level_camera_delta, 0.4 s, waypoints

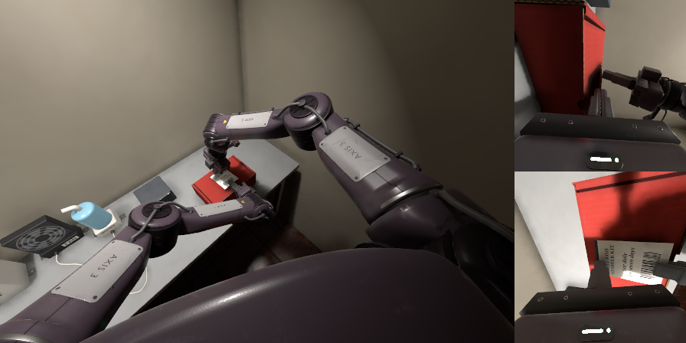R -181 631 460, -24 97 10, 69 24 -68, 0. L -108 634 397, -63 17 75, -12 -99 12, 0. Base. Camera 739, 0 81 59, 100 0 0

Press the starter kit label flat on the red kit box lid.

R500511499500500500500 L500500500500500500512 B500500500
